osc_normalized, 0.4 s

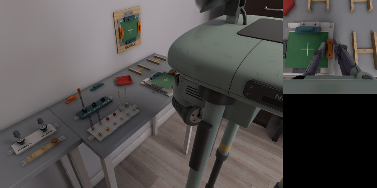R 528 -319 62, 58 3 -82, 4 -100 -1, 26. Base. Camera -14 483 567, 58 -57 -58, -71 -70 -3

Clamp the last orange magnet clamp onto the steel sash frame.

[0.003, 0.004, 0.023, 0.000, 0.000, 0.000, 0.54, 0.000, 0.000, 0.000]
